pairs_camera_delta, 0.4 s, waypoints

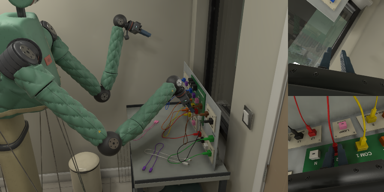R 280 80 1651, 55 73 41, -10 -43 90, 11. L 30 -406 1876, 88 36 30, -29 -8 95, 24. Base. Camera 983, -2 -90 -44

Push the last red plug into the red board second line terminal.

R: position x=+3 y=+0 z=+1 rotation rx=+0.5 ry=+0.5 rz=-1.1 grip=-10 | L: position x=+3 y=+1 z=+1 rotation rx=+0.0 ry=+0.0 rz=+0.1 | base forward=+0 left=+0 turn_left=+0.0
